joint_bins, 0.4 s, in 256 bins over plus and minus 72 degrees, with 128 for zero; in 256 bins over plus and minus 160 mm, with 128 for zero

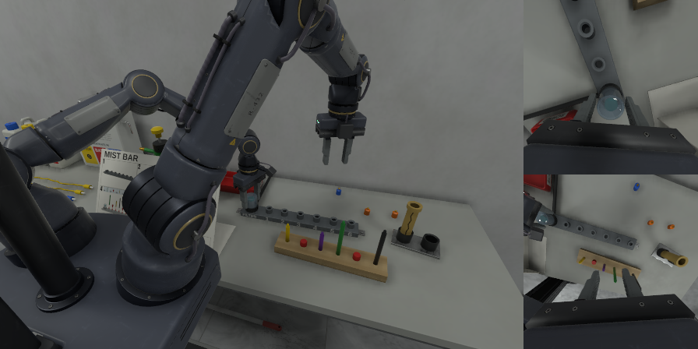R joints 23 21 -1 88 -20 64 -39, 441 -438 280, 0 0 -100, 36 -93 0, 41. L joints -30 84 15 58 -38 57 -53, 484 -173 58, -1 0 -100, -92 39 1, 53. Torso joints 568. Base. Camera -203 -443 613, 81 27 -52, 30 -95 -3

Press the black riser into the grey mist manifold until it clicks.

128 128 128 128 128 128 128 95 121 126 113 129 146 123 202 123 128 128 128 128
